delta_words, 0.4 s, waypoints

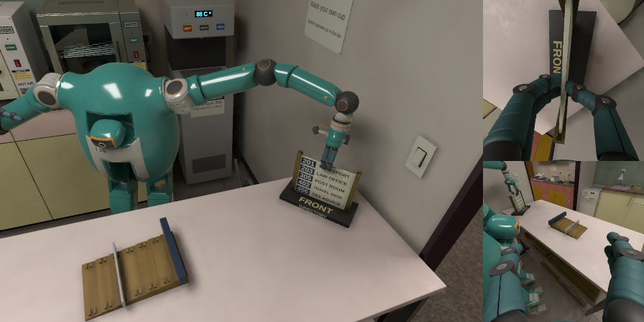R -734 518 809, 85 31 -44, -45 -3 -89, 126, tips 0 -75 146, 12 74 147, -12 74 147. L 328 658 851, -6 100 -8, 51 10 85, 0, tips 0 9 145, 12 -8 146, -12 -8 146. Base. Camera 842, 2 61 79, 100 -4 0

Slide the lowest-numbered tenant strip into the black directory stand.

R right 0 L up 2 open 4t500503500i500498500m500498500
